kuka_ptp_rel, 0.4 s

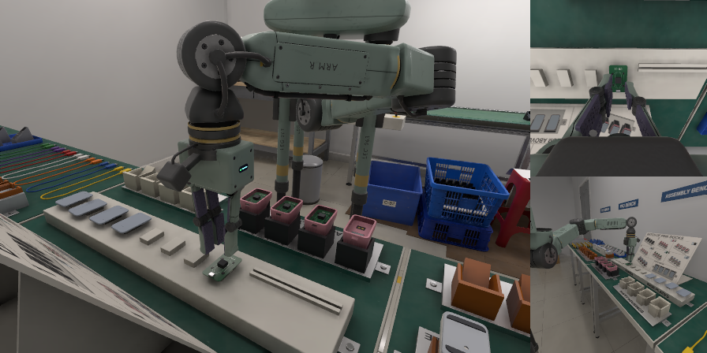R joints -42 107 85 91 72 94 -38, 756 -53 59, 0 0 -100, 22 98 0, 20. Torso joints 617. Base. Camera 1068 118 309, -87 -29 -39, -32 95 1

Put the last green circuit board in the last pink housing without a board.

PTP_REL {A1 -0.11, A2 -0.78, A3 0.80, A4 0.75, A5 0.78, A6 -0.95, A7 -0.31}
